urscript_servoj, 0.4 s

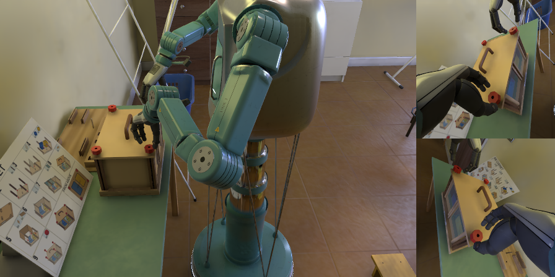R joints 23 57 -52 130 34 -57 25, 345 -169 955, 0 0 -100, 77 64 0, 42, tips 15 19 124, 24 75 125, 7 75 125. L joints 27 43 -58 129 27 -68 29, 345 100 954, -1 1 -100, -76 65 1, 41, tips 15 -19 124, 24 -75 125, 6 -75 126. Torso joints 429. Base. Camera 185 1014 1597, -3 -82 -57, -100 4 -1
servoj([0.3960, 0.9862, -0.9010, 2.2758, 0.5963, -0.9976, 0.4299]) # right
rq_move(145) # right
set_thumb([0.015, 0.019, 0.124]) # right
set_index([0.024, 0.075, 0.125]) # right
set_middle([0.007, 0.075, 0.125]) # right
servoj([0.4792, 0.7428, -1.0038, 2.2433, 0.4690, -1.1908, 0.5027]) # left
rq_move(145) # left
set_thumb([0.015, -0.019, 0.124]) # left
set_index([0.024, -0.075, 0.125]) # left
set_middle([0.006, -0.075, 0.126]) # left
set_torso([0.429])
set_base([0.000, 0.000, 0.0000])

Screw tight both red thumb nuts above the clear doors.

servoj([0.3783, 0.9740, -0.9092, 2.2506, 0.5724, -0.9755, 0.4266]) # right
servoj([0.4615, 0.7415, -1.0110, 2.2183, 0.4509, -1.1598, 0.4956]) # left
set_thumb([0.015, -0.018, 0.124]) # left
